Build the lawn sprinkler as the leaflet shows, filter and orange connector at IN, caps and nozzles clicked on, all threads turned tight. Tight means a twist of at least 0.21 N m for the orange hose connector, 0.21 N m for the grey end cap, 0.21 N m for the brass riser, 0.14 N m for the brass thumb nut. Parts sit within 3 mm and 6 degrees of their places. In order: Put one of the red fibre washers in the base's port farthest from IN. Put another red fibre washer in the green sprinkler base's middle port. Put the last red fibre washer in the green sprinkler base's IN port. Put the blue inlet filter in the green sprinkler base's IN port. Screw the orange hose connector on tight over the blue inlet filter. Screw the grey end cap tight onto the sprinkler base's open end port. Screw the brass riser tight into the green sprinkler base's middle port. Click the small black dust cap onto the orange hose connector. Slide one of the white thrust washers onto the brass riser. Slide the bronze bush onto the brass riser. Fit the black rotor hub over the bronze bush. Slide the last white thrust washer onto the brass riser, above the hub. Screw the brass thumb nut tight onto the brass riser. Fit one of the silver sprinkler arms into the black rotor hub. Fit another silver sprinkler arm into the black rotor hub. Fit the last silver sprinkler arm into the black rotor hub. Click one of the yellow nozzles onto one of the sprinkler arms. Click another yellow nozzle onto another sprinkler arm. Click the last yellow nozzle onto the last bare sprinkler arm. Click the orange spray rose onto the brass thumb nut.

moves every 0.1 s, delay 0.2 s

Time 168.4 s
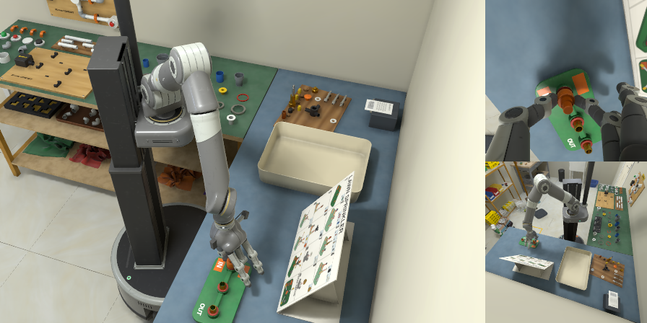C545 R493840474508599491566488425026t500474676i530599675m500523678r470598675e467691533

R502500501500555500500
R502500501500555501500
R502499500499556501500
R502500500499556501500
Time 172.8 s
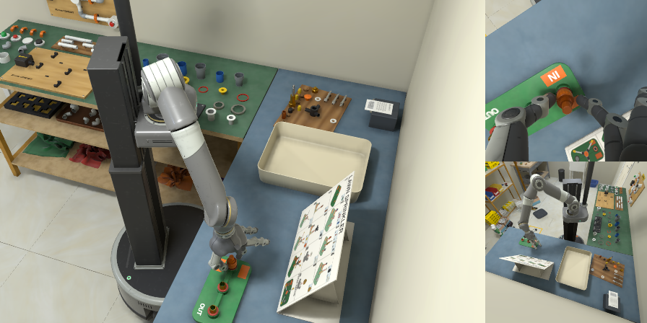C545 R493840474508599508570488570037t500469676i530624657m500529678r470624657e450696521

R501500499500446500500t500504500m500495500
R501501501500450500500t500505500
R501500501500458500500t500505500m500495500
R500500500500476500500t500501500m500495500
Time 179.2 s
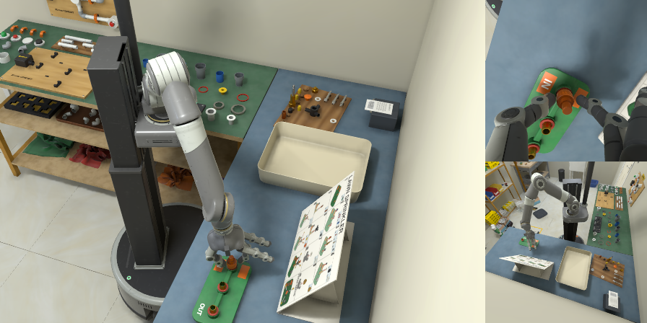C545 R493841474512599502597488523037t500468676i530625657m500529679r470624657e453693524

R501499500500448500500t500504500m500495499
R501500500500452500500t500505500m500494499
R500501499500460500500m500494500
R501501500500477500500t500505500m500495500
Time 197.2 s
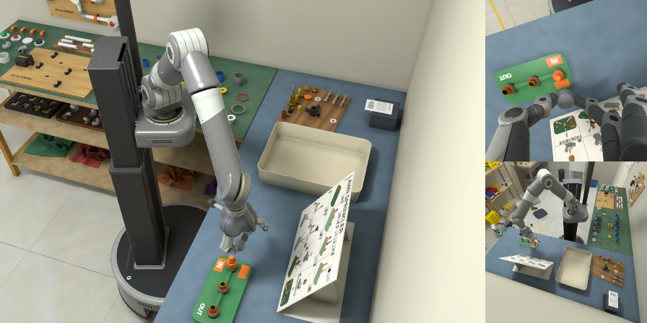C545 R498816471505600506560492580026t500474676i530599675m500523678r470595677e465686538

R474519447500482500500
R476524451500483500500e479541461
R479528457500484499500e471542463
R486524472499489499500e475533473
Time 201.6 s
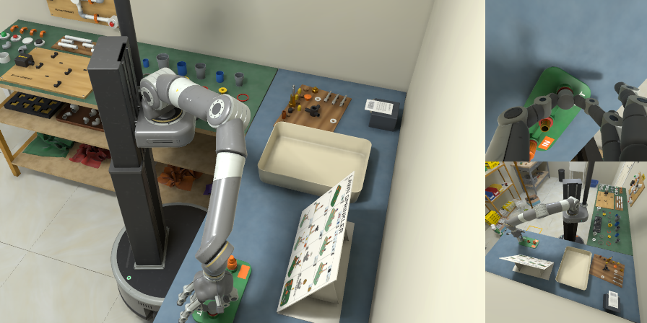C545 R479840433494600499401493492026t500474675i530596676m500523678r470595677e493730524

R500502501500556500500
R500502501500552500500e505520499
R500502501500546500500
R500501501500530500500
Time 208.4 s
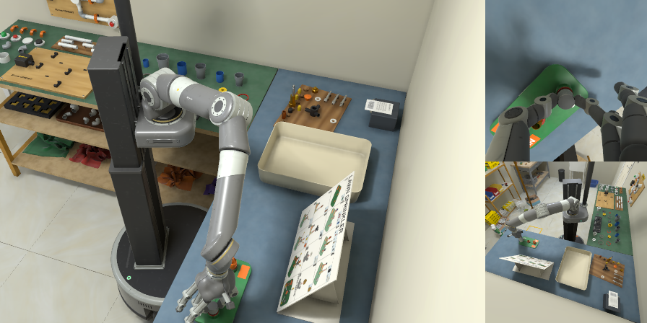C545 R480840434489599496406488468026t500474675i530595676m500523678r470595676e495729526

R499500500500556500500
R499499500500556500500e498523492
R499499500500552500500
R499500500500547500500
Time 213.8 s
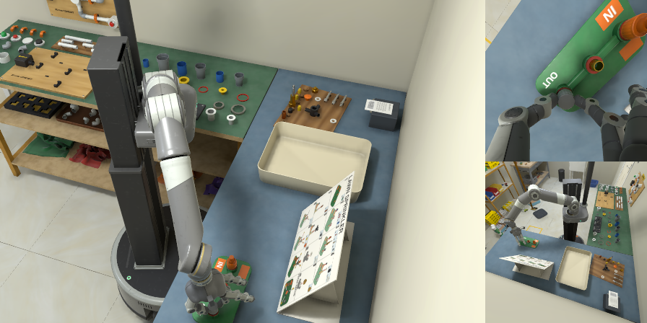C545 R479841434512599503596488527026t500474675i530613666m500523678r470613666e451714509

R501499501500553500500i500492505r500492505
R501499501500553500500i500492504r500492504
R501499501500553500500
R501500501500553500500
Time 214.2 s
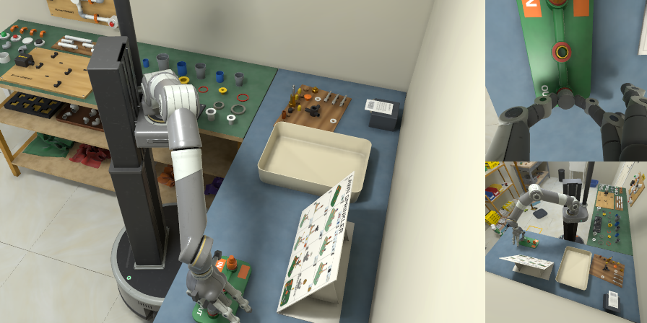C545 R479841434511599494585488448026t500474675i530604672m500523678r470604672e461710515

R501500501500553501500i500496502r500496502
R501499500500553501500
R501500500500553500500
R500499500499553500500
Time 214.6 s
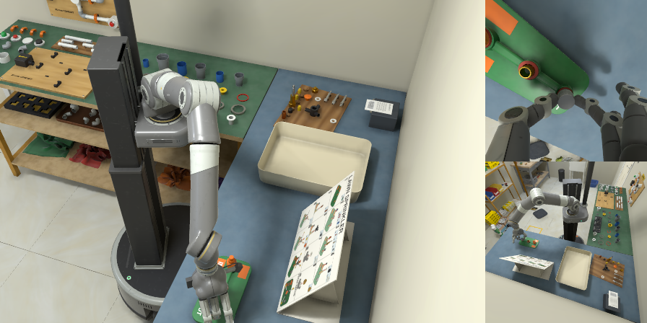C545 R479841434503599488520488403026t500474675i530597675m500523678r470598675e475712520

R500499500500552501500
R500500500500553501500
R500500500500553500500
R500499500499553500500
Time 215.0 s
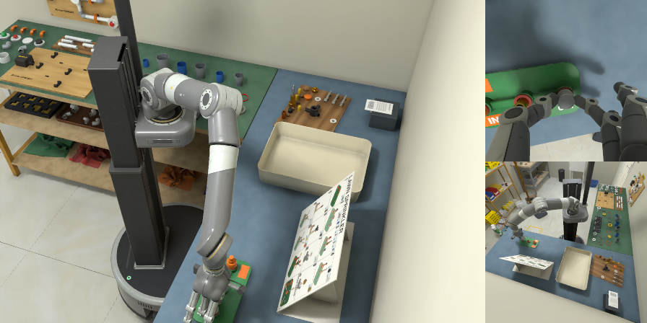C545 R480841434493599490443488419026t500474675i530595677m500523678r470595677e489720525

R500499499500555500500
R500499499500556500500e507529496
R499499499500556500500
R499499500500555500500
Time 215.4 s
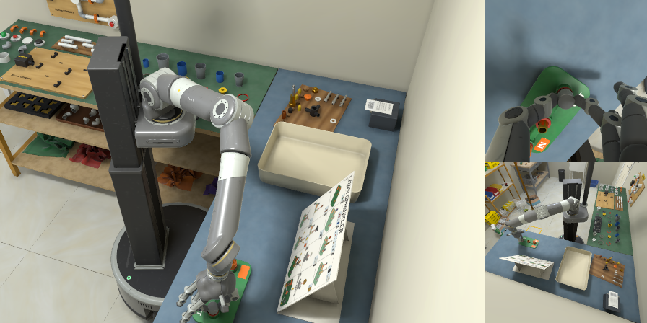C545 R480841434488599499401488487026t500474675i530595677m500523678r470595677e495732525

R499500500500555500500
R499500500500554500500
R499499500500549500500
R499499500500538500500
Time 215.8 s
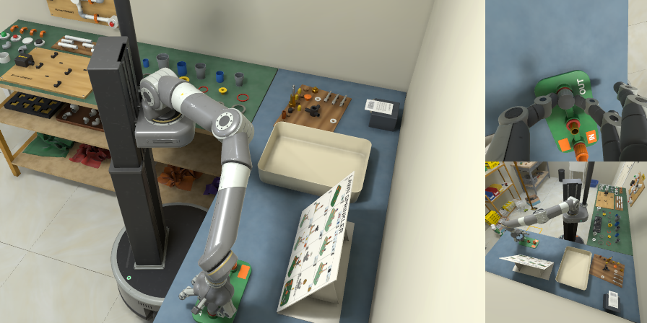C545 R480841434491599508426488566026t500474675i530595677m500523678r470595677e495742522

R500499500500520500500
R500499500
hold
hold
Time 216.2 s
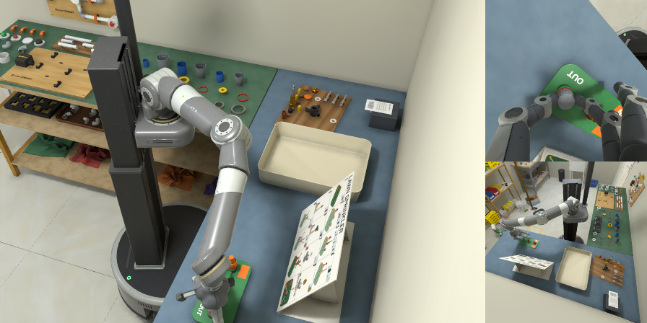C545 R479841434497599511473488596026t500474675i530595677m500523678r470595677e494746520

hold
hold
R500498501
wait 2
Rt500510497m500484495
Rt500502499m500496499
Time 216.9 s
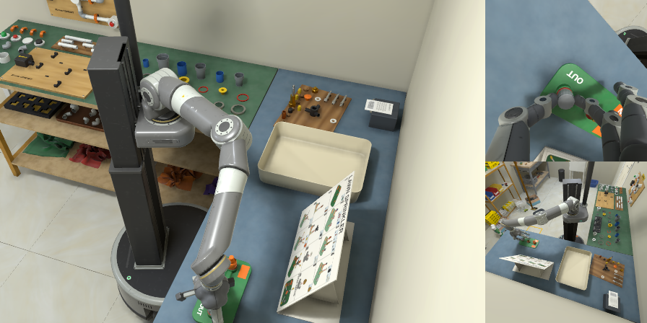C545 R479841434497599511473488595026t500474676i530595677m500523678r470595677e494746520

R500498500500499500500t500499500m500501500
R500499500500496500500t500498500m500502500
R500499501500482500500t500497500m500503500
R501499501500466500500t500496500m500503500
R501500501500455500500e504491505
R501500501500448501500t500499500i500509496m500503500r500509496
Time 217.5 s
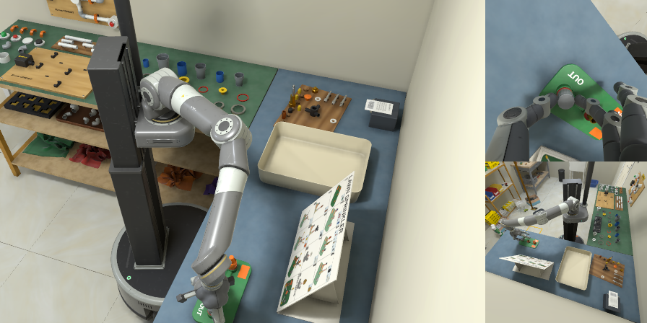C545 R479840434496599511461488591031t500471676i530595677m500526678r470595677e494745521

R500500501500445501500i500517491r500517491
R501499501500444500500i500518489r500517490
R500499501500444500500t500499500i500514490r500514491
R500500502500444500500i500512491r500511492
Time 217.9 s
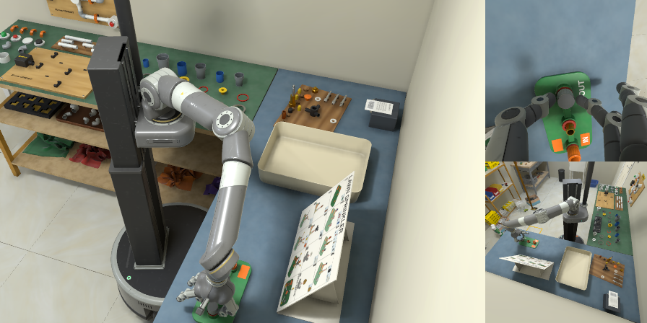C545 R480841434489599504409488539037t500469676i530602673m500529678r470602673e496739523

R500500502500446500500i500512491r500511491
R499499501500447500500i500509493
R499499501500447500500
R499500501500447500500r500505496
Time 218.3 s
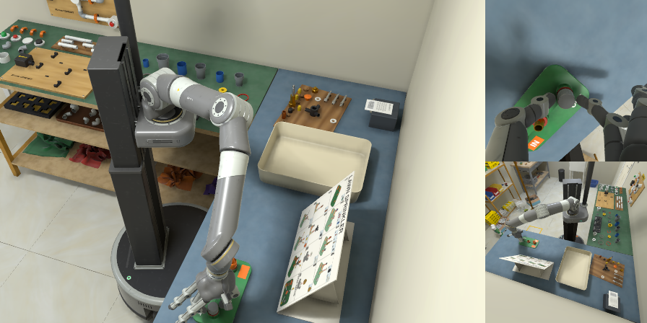C545 R480841434489599495411488456038t500468676i530619661m500530678r470619662e494727526

R499500501500448500500i500503498
R499499500500448500500
R499499500500448500500i500502498
R499499500500449500500i500501499r500501499e470488489
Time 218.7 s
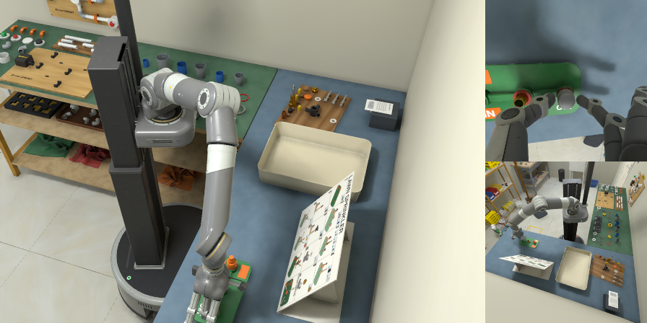C545 R480841434496599488471488405038t500468676i530622659m500530678r470622659e484716524

R499500500500449500500
R499500500500448500500
R499499499501448499500
R499500499501447499500
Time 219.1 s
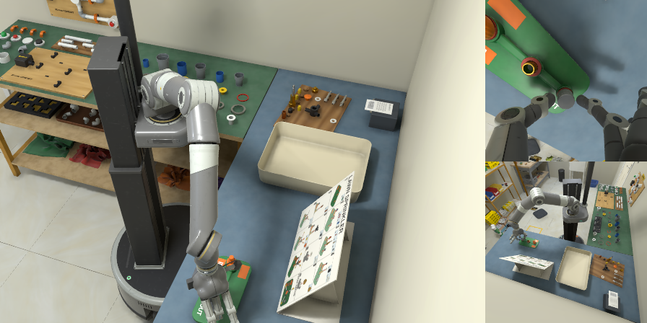C545 R480841434505599489548488413038t500468676i530625657m500530678r470624657e471710519

R499500499500447500500
R500500499500447500500
R500500499500447500500
R500500499500448500500
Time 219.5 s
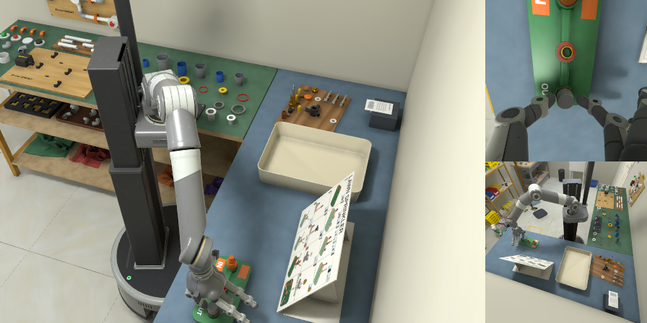C545 R479840434511599497596488476038t500468676i530625657m500530678r470624657e457711513

R500500500501448500500
R501500500501447500500
R500501499500448500500t500504500m500495500
R501500499500452500500t500505500m500494500
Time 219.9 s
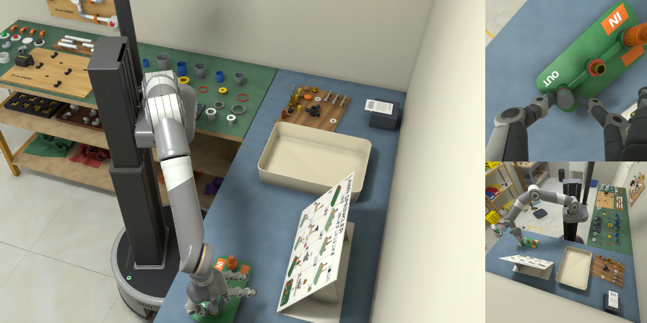C545 R479840434510599506584488554038t500468676i530625657m500530678r470624657e450716508

R501500500500459500500t500505500
R501500500500476500500t500505500m500494500
R500500501500495500500t500501500m500497499
R500500501500517500500t500507498i500497503m500488496r500497503
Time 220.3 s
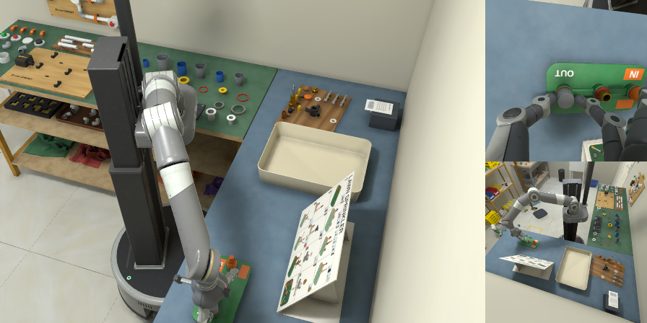C545 R479840434503599511526488596030t500471676i530625657m500525679r470624657e448721506

R500500501500534500500t500513495i500493506m500478491r500493506
R499500501500544500500t500518493i500493506m500472488r500493506e505490505
R499500501500550500500i500492506r500492506
R499499501500553500500t500518494i500492506m500473489r500492506
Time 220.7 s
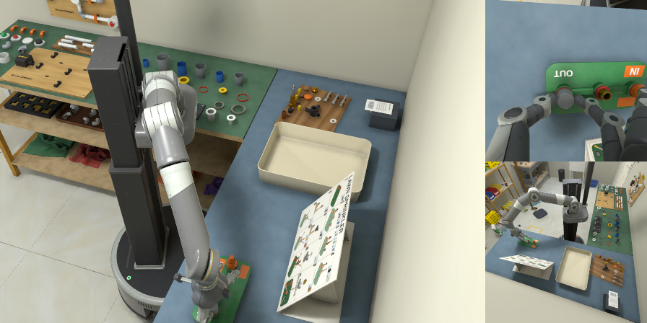C545 R479841434505599511544488589027t500473676i530623659m500523678r470622659e448720506

R500499501500553499500i500492506r500492506
R500499501500553499500i500492505r500492505
R500499502500553500500i500492505r500492505
R500499502500553500500i500492505r500493504
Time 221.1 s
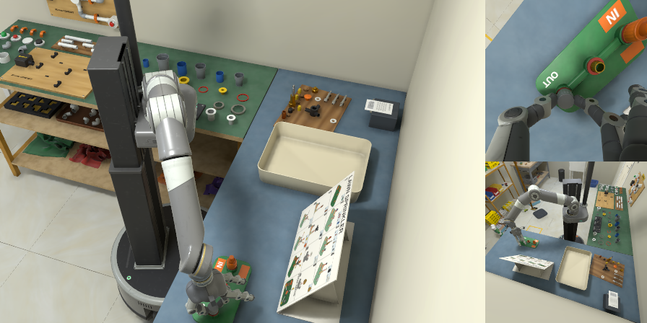C545 R479841434512599504594488531026t500474675i530613666m500522678r470613667e451715509

R500499502500553500500i500492505r500492504
R501499501500552500500i500492504r500493504
R501499501500552500500i500495502m500472488r500494503
R501499501500553500500i500497501r500494503
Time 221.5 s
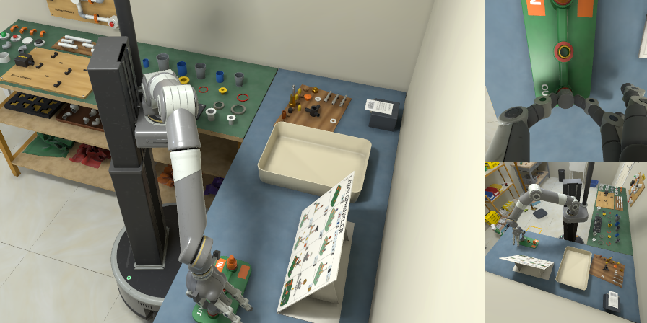C545 R479841434511599494587488452026t500474675i530604672m500523678r470604672e460710514

R501500501500553500500i500496502r500496502
R501499501500552501500e539512515
R501499501500552501500
R501500500500553500500
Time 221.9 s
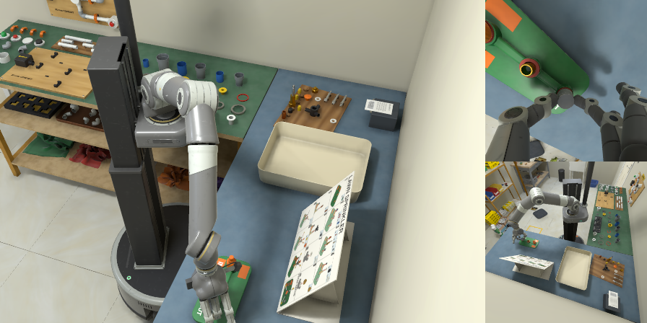C545 R479841434504599488525488404026t500474675i530598675m500523678r470597676e474711520

R501499500499553500500
R501499500500552501500
R501500500500552501500
R501499500500553500500
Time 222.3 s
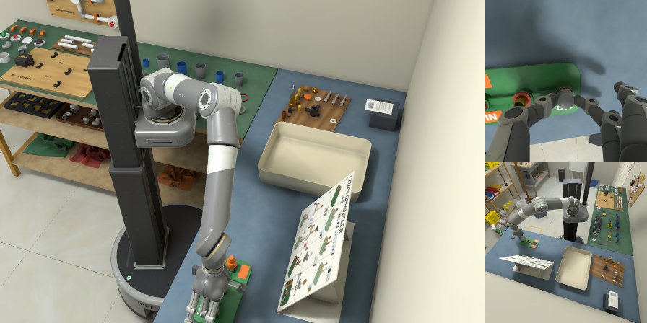C545 R479841434494599490448488416026t500474675i530595677m500523678r470596676e488720525

R500499499499553500500
R500500499500553500500
R500499499500551500500
R500499499500542500500
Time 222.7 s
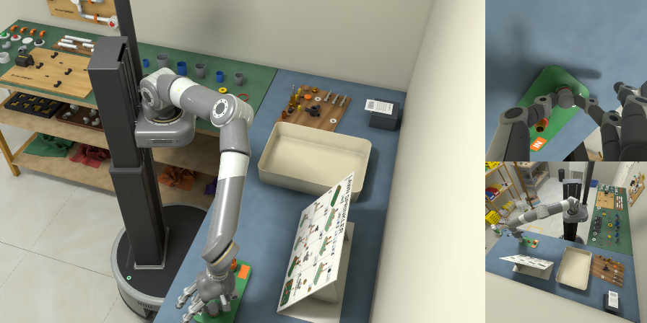C545 R480841434488599498403488480026t500474675i530595677m500523678r470596676e495731525

R500499500500532500500
R500499500500528500500
R500499500500528500500
R500499500500528500500
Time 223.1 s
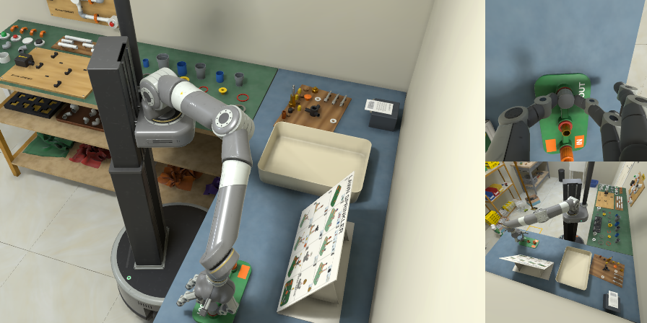C545 R480841434489599505411488543026t500474675i530595677m500523678r470596676e496739523

R500499500500528500500
R499499500500528500500
R499499500500528500500e500511498
R499499499500529500500
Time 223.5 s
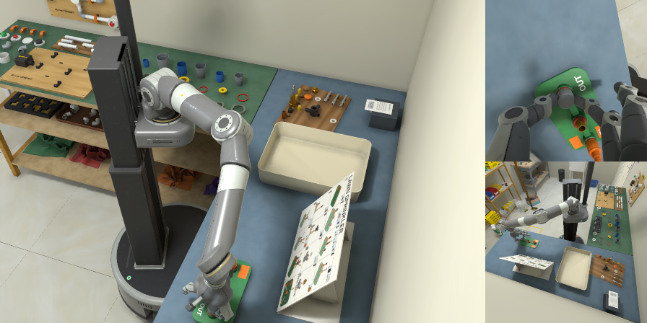C545 R480841434493599509437488576026t500474675i530595677m500523678r470596676e495743521

R498499499500527501500
R496499499500517501500
hold
hold
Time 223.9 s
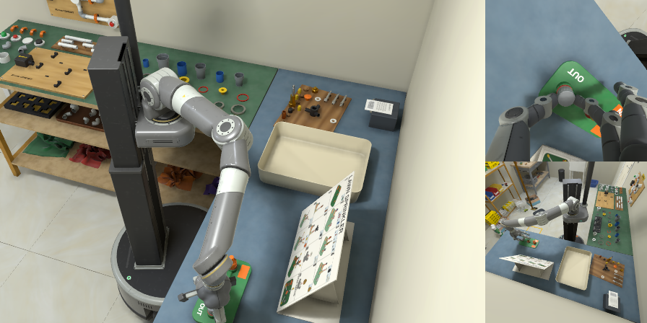C545 R481841434497599512473488596024t500475675i530595677m500522678r470596676e495747521

hold
hold
hold
hold
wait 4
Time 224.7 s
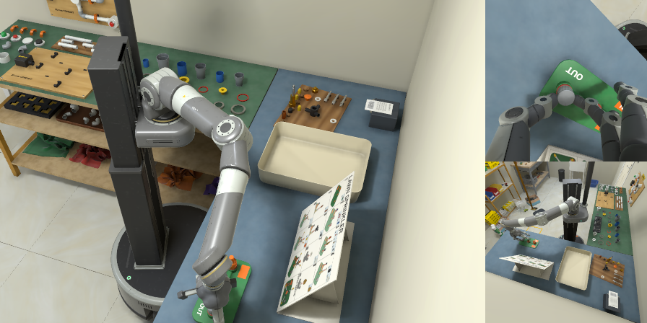C545 R481841434498599512478488597024t500475675i530595677m500522678r470596676e495747521

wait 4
Rt500509497m500486495
Rt500499500m500499500
Rt500498500m500501500
Rt500497500m500502500
Rt500497500m500503500
Rt500495500i500509496m500506500r500508496
Rt500494500i500517491m500506499r500517490
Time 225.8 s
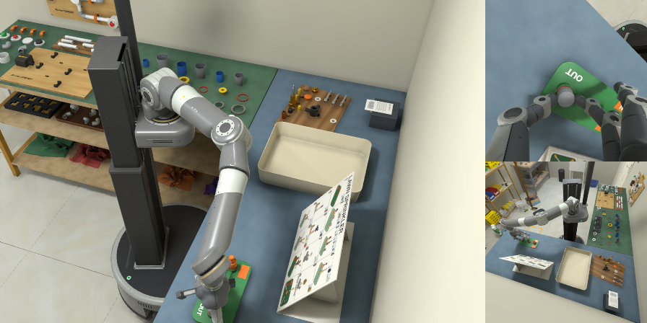C545 R480841434497599512479488597030t500472676i530595677m500525678r470596676e494747520

Rt500497500i500517490m500504500r500517490
Ri500514491r500516489
Ri500511492r500514489
Ri500511491r500511491
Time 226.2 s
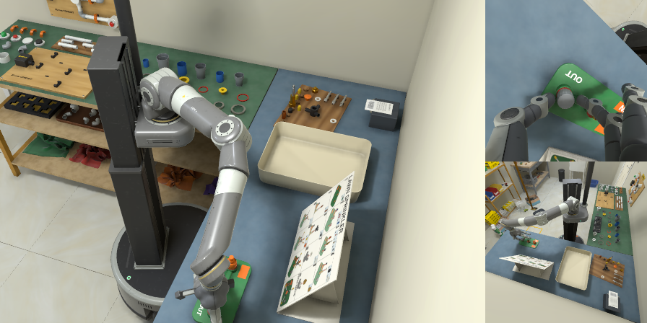C545 R479841434497599512478488597040t500467676i530608670m500530678r470609669e494747520

Ri500507494
R500500500r500504497
Ri500505496
Ri500505496
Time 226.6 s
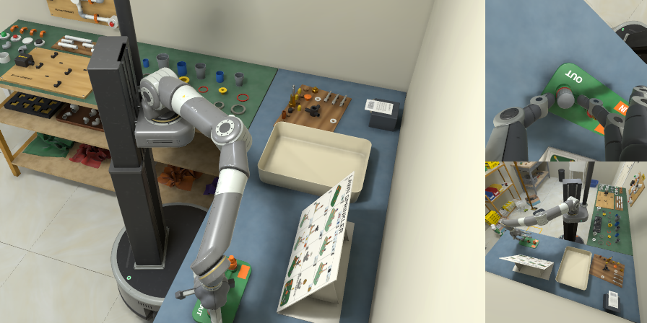C545 R479841434497599512478488597041t500467676i530619662m500531678r470623658e494747520

Ri500504496
hold
R500500500500492500500i500502498
R500500500500478500500i500504496
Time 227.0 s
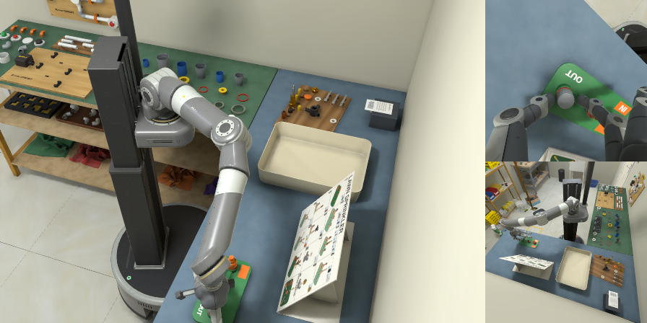C545 R480841434497599512478488597041t500467676i530623658m500531678r470625657e494747520

R500500501500467500500
R501500501500459500500
R501500501500458500500
R500500500500462500500
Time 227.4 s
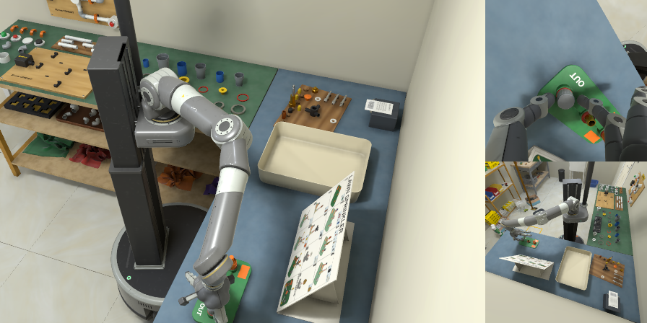C545 R479841434494599510451488586041t500467676i530622660m500531678r470625657e495745521

R500499500500474500500t500505500i500503497m500494500
R500499500500488500500
Rt500505500m500494500
Rt500505500m500494500
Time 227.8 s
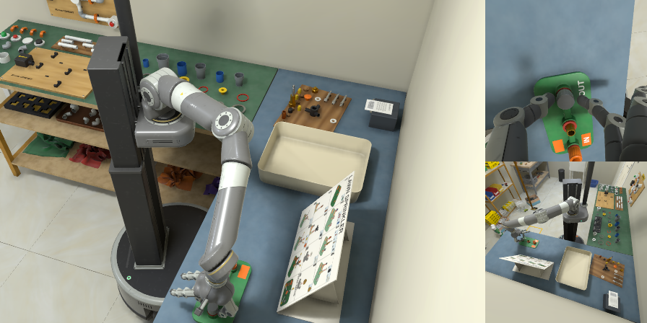C545 R479841434489599506413488548039t500467676i530622660m500530678r470625657e495740523

Rt500505500m500494500
Rt500503499m500494498
Rt500510496i500501499m500483493r500496503
Rt500518493i500497502m500472487r500493506
R500500500500507500500t500520492i500493505m500469486r500493506
